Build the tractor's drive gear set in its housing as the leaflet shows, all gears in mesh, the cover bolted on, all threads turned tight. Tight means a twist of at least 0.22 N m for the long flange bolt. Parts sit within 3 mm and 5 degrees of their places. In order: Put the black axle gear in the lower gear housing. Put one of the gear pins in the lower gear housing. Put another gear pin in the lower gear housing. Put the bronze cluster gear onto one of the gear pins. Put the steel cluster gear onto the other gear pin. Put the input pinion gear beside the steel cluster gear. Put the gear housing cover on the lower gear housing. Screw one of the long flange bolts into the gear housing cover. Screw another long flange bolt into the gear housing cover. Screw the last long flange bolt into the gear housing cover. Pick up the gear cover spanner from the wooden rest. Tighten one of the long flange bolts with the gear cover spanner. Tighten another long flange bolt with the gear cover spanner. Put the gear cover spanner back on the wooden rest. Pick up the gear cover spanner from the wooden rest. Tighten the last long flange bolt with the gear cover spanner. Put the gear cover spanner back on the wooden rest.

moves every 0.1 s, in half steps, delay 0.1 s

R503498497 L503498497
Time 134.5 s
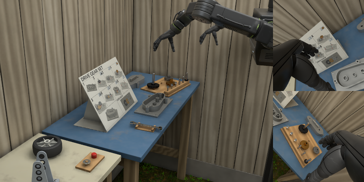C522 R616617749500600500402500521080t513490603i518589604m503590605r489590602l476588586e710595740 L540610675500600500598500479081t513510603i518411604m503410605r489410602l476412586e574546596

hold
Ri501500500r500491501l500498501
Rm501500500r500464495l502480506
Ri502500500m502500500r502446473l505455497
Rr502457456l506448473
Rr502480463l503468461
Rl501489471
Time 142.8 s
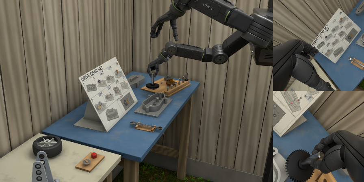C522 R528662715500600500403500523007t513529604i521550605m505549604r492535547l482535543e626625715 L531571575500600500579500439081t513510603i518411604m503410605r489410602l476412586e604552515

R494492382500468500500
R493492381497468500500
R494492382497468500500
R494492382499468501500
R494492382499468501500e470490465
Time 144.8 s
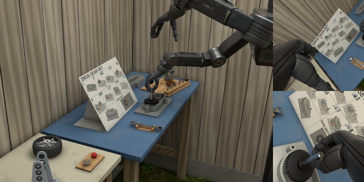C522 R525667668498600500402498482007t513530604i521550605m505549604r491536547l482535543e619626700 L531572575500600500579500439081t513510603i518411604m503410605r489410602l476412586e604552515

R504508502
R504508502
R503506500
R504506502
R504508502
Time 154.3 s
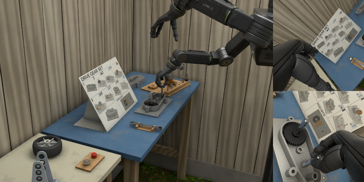C522 R541668689501600500402500481002t513531603i520544605m505549605r492535547l482534543e632629715 L531571575500600500579500439081t513510603i518411604m503410605r489410602l476412586e604552515

R463526469
R482522484
hold
R500506500
hold
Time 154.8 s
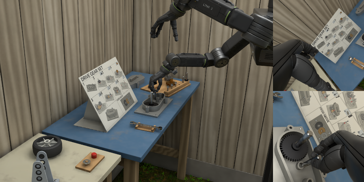C522 R531672680500600500402500481002t513531603i520544605m505549605r492535547l482534543e625628708 L531571575500600500579500439081t513510603i518411604m503410605r489410602l476412586e604552515

hold
hold
R504504502501500510500
R507510502499500517500
R507516502
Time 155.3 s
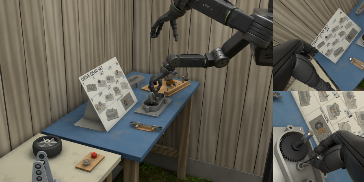C522 R530673680498600500402498481002t513531603i520544605m505549605r492535547l482534543e625628707 L531571575500600500579500439081t513510603i518411604m503410605r489410602l476412586e604552515

R504516502498500510500
R503516503
R501514501
R501510501
R503510500
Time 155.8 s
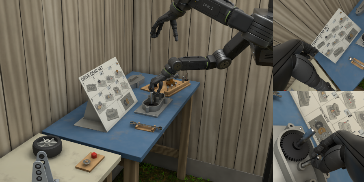C522 R531676680492600500402492481002t513531603i520544605m505549605r492535547l482534543e628630707 L531571575500600500579500439081t513510603i518411604m503410605r489410602l476412586e604552515

R504514502
R504518502t500508497m500493496r500501499l500501500
R504516502
R501512501
R501508501
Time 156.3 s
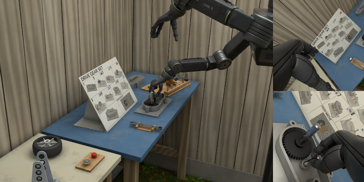C522 R531679680492600500402492481003t513530604i520544605m505548604r492536547l482535543e628631707 L531571575500600500579500439081t513510603i518411604m503410605r489410602l476412586e604552515

hold
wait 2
Rt500505499i499498500m500497499
R503498500t500499500i500499500m500499500
Ri500501500m500501500
R501496501t500498500i500502500m500502500
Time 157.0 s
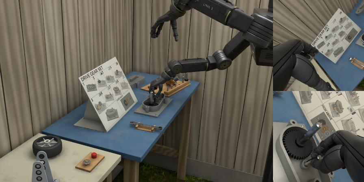C522 R531680680492600500402492481004t513529604i520544605m505549605r492536547l481535543e628631706 L531571575500600500579500439081t513510603i518411604m503410605r489410602l476412586e604552515

Rt500498500i500503500m500502500
R503492503t500498500i500504500m500503500
R504484502t500492500i500512500m500508500r500499503l500498502
R504476502t500493500i500512500m500507500l500499502
R503468500r500498506l501498504
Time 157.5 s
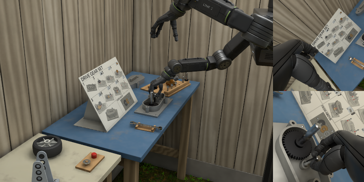C522 R531679680492600500402492481013t513525604i520549605m505553605r492536547l481535543e628631707 L531571575500600500579500439081t513510603i518411604m503410605r489410602l476412586e604552515

R503466500r500499503l501500503
R501474501l500500502
Rr500500502l500500501
Rl500500501
Rl500500501
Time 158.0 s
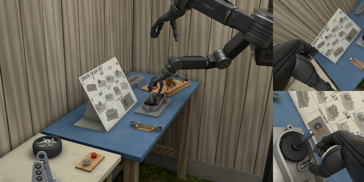C522 R531674680492600500402492481025t513520604i520558605m505558605r492534552l482534547e628630708 L531571575500600500579500439081t513510603i518411604m503410605r489410602l476412586e604552515

Rr500500502l500500501
Rl500500501
R505498506t500496500i500504500m500504500l501499502
R516498523t500493500i500508500m500508500
R530498544
R544498568501498499500
R556498587500496497500
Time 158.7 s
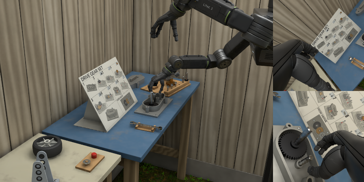C522 R532674682492600500402492482035t512515604i520564605m506563605r492534555l482533550e630630710 L531571575500600500579500439081t513510603i518411604m503410605r489410602l476412586e604552515

R564498601500494497500
R568498609500494497500
R570498610500494497500
R571496612500496497500
R571498612499496496500
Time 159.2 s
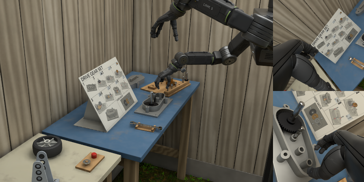C522 R544674702493600500403494478040t512513604i520566605m506566605r492534555l482533550e642628724 L531571575500600500579500439081t513510603i518411604m503410605r489410602l476412586e604552515

R571496612499496496500
R571496612500494494500
R571496612
R571498612502494496500
R569496613
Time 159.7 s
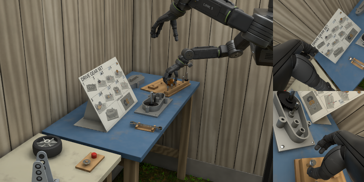C522 R558673724496600500403496475040t512513604i520566605m506566605r492534555l482533550e655621737 L531571575500600500579500439081t513510603i518411604m503410605r489410602l476412586e604552515

R571496612500496497500
R569496610500496497500
R570498610500494497500
R567496607500494497500
R563496600500496497500
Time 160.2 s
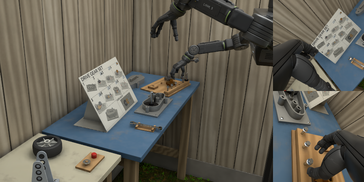C522 R571673746498600500404498472040t512513604i520566605m506566605r492534555l482533550e665611746 L532571575500600500579500439081t513510603i518411604m503410605r489410602l476412586e604552515

R556498587
R546498570500498497500
R536498554
R523498533
hold
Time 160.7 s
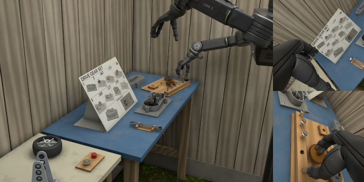C522 R581673762499600499405499470040t512513604i520566605m506566605r492534555l482533550e670607748 L532571575500600500579500439081t513510603i518411604m503410605r489410602l476412586e604552515

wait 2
R503498500
hold
R503500500t500503500i500497500m500498500
R501508499t500505500i500495500m500496500
R500516497m500496500
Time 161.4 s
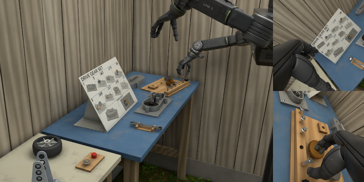C522 R583673765500600500405500470039t512513604i520566605m506566605r492534555l482533550e670606749 L531571575500600500579500439081t513510603i518411604m503410605r489410602l476412586e604552515

R500522497503500500500t500504500i500495500m500496500
R501526499t500503500i500496500m500496500
R501526499i500496500m500496500
R501524499t500503500i500496500m500496500
R501520499500500500500i500496500m500496500
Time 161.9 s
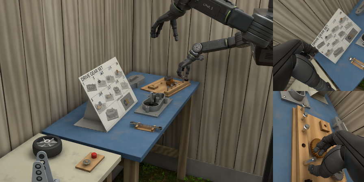C522 R583677765500600501405500470027t513519604i520558605m505559605r492534555l482533550e669609747 L531571575500600500579500439081t513510603i518411604m503410605r489410602l476412586e604552515

R501514499t500503500i500496500m500496500
R503508500t500503500i500496500m500496500
Ri500496500m500496500
R501500499t500503500i500495500m500496500
Rt500503500i500495500m500496500
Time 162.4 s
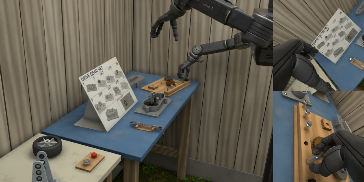C522 R583680765500600500405500470017t513523604i520552605m505553605r492534555l482533550e668611746 L531571575500600500579500439081t513510603i518411604m503410605r489410602l476412586e604552515

Rt500503500m500496500
Rt500503500
Rt500503500
Rt500503500
Rt500504500
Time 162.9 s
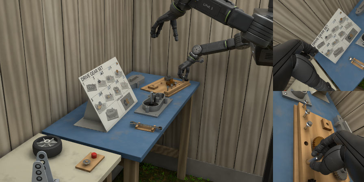C522 R583680765500600501405500470008t513527604i520547605m505548605r492534555l482533550e668611746 L531571575500600500579500439081t513510603i518411604m503410605r489410602l476412586e604552515

Rt499500500
Rt500504499i499497499m500497499l500500499
Rt501508497i499495498m499495498r500500498l500500498
Rt501507498i499496499m500496499
Rt501507498i499496499m500496499r500500497l501500498
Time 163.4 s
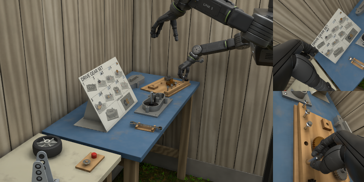C522 R583680765500600501405500470006t513528604i520547605m505548605r492534555l482533550e668611746 L531571575500600500579500439081t513510603i518411604m503410605r489410602l476412586e604552515

Rl501500498
Rt500507498r500500498
Rm499496498r500500498l500500498
Rt500508498r500500498l500500498
R503484497r500500498
R503460497t501509497i499495498m500496498r500500498l500501498
R489444488500496500500m500495498r500501498
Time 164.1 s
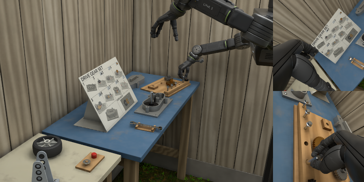C522 R583680765500600500405500470004t513529604i520546605m505547605r492534550l483533545e668611746 L531571575500600500579500439081t513510603i518411604m503410605r489410602l476412586e604552515

R466442469500492500500t501509497
R440454447500488500500t501510497i499495498l500501499
R418468432500486500500i499494498m500495497r499501499
R405480421500484500500
R400488416500484500500l500501499
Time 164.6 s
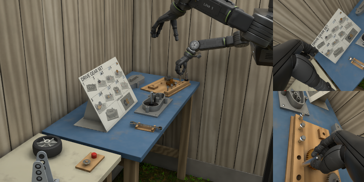C522 R575671758500600501406500465004t513529604i520546605m505546605r492535548l482534543e664609747 L532571575500600500579500439081t513510603i518411604m503410605r489410602l476412586e604552515

R398490414501484501500t501511497r500501499
R398490414500484503500
R403488410500484503500
R410488403501482501500
R423490394501482501500
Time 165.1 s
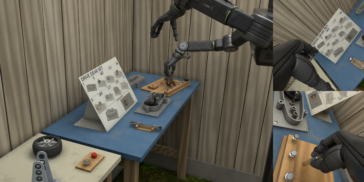C522 R555669742500600500411500454004t513530604i520545605m505547605r492536547l482535542e646614740 L531571575500600500579500439081t513510603i518411604m503410605r489410602l476412586e604552515

R436490384501482501500
R451490376501484501500t500509497i498496499m500495498e446508463
R461490373500484500500
R468490371499484501500t500508497
R471490372499484501500t501507498m500496498
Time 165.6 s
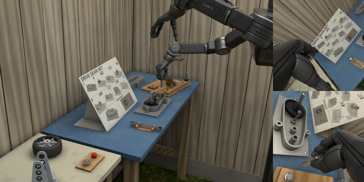C522 R543668722500600501416501445004t513530604i520546605m505547605r492536547l482535542e634616732 L531571575500600500579500439081t513510603i518411604m503410605r489410602l476412586e604552515

R473496377499484501500t501506498i500496498l500500501
R477502390500486500500r500500501
R482512410500490500500
R488522437t500509497m499496498
R494524462t501511497i498495499m499495498
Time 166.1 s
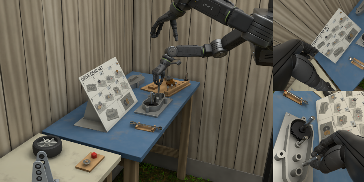C522 R536668696500600501423501436004t513529604i520546605m506547605r492536548l482535543e626619723 L531571575500600500579500439081t513510603i518411604m503410605r489410602l476412586e604552515

Rt501511496i498495498r500500499
Ri498494498m500494498
R503502500t501509497
Rm500494497
hold
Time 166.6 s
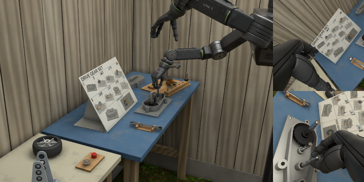C522 R535671691500600501424500435004t513530604i520546605m505547605r492536547l482535543e625620720 L531571575500600500579500439081t513510603i518411604m503410605r489410602l476412586e604552515

Ri499495498m500495497r500501500
Rt500509497l500500499
hold
R503498503m500495498
Rt501510497
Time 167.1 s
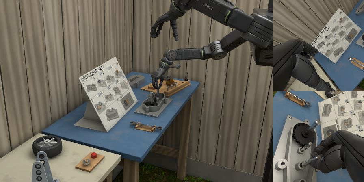C522 R535671691500600501424500435004t513529604i520546605m505547605r492536547l481535543e625620720 L531571575500600500579500439081t513510603i518411604m503410605r489410602l476412586e604552515

Rt501511496i499495498m500494497
Rt501511497
Rt501510497
hold
Rt500509497m499495497
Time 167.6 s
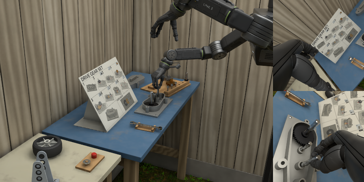C522 R535671691500600501424500435004t513529604i520545605m506547605r492536547l481535542e625620720 L531571575500600500579500439081t513510603i518411604m503410605r489410602l476412586e604552515

R503500500499500501500t500508498i499496499m499496498
R504502502496500504500t500507498i499497499
R503504503493500507500t501508498i499496499m500495498l501500501
R503506503t501507498m500496498
R503506503496500504500i499497499
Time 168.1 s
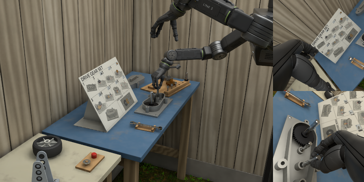C522 R535672691498600499424498435004t513529604i520546605m505547605r492536547l481535542e625621720 L531571575500600500579500439081t513510603i518411604m503410605r489410602l476412586e604552515

R503506500t500505499m500497499r500499501
R503506500t500504499i499498499l500499501
R503508500m500498499r500499502l500499502
R503510500t500503499i500499499r500499502l500499502
R503512500t500502499r500499503l500499502
